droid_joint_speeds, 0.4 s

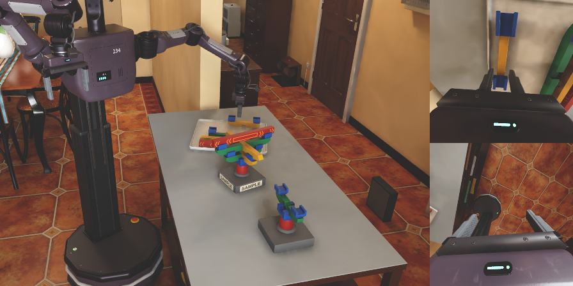R joints -6 146 26 103 -84 57 124, 409 -305 496, 0 1 -100, 0 -100 -1, 110. L joints 77 100 -108 71 -61 11 -77, 233 695 81, 0 0 -100, 64 -77 0, 33. Torso joints 812. Base. Camera 1642 -834 977, -64 61 -46, 68 73 2

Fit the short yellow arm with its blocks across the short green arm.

[0.00, 0.00, 0.00, 0.00, 0.00, 0.00, 0.00, 0.00, -0.05, -0.07, -0.10, -0.05, 0.14, 0.06, 0.05, 0.70, 0.000, 0.000, 0.000, 0.000]
